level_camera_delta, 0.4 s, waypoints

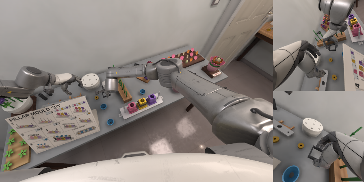R -231 708 468, -16 98 -6, -39 -1 92, 45, tips 14 20 134, 26 81 136, 7 81 135, -11 46 61. L -378 564 399, 0 100 0, -56 0 -83, 57, tips 13 -14 134, 26 -88 135, 7 -87 135, -11 -43 71. Base. Head -6 55. Camera 785, 0 82 57, 100 0 0

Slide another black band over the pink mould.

R580450460499500499486t501514497i499492499m500493499r500501500 L500499500500501500501t500500500i500500500r500500500 B500500500
